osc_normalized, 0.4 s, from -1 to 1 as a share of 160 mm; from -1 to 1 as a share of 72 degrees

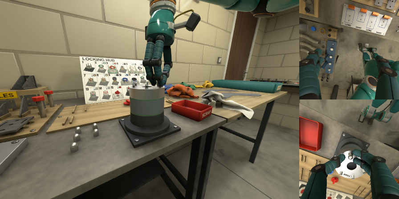R 367 -260 1002, 0 0 -100, -29 96 0, 18, tips 0 -18 145, 12 17 147, -12 17 146. L 339 403 1263, 0 0 -100, 0 -100 0, 126, tips 0 75 145, 12 -74 147, -12 -74 147. Base. Head -40 15. Camera 175 -60 1019, 74 -62 -26, -64 -77 0

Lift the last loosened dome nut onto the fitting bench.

[-0.012, 0.005, -0.004, 0.004, -0.004, -0.694, 0.72, 0.000, 0.000, 0.000, 0.000, 0.000, 0.000, 0.000, 0.000, 0.000, 0.000, 0.000, 0.000, 0.000, 0.000, 0.000, -1.00, 0.000, 0.000, 0.000, 0.000, 0.000, 0.000, 0.000, 0.000, 0.000, 0.000, 0.000, 0.000, 0.000, 0.000]
